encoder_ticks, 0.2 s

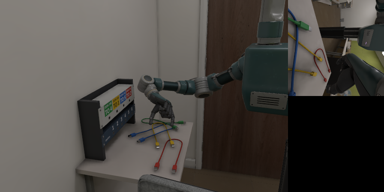R joints 56 18 -57 81 114 -104 -146, 426 82 101, -18 73 -66, -97 -23 1, 54, tips 15 -1 125, 16 93 125, 6 44 74, -10 40 66, -21 39 59. Torso joints 719. Base. Camera 36 881 503, 49 -82 -30, -87 -50 -4
2684,2250,1400,2964,3346,860,388,54,15,-1,125,16,93,125,6,44,74,-10,40,66,-21,39,59,719,0,0,2048

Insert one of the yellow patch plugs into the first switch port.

2670,2243,1378,2924,3317,871,333,40,15,10,125,15,81,125,6,44,74,-10,40,67,-21,39,59,718,0,0,2048
